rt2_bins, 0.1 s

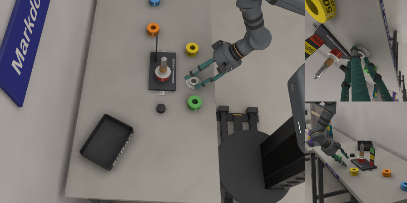R 424 -191 851, 66 16 -74, -71 -18 -68, 56. Camera 580 433 1902, 1 -44 -90, -100 -5 2

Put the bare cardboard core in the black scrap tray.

0 128 128 133 128 128 128 144
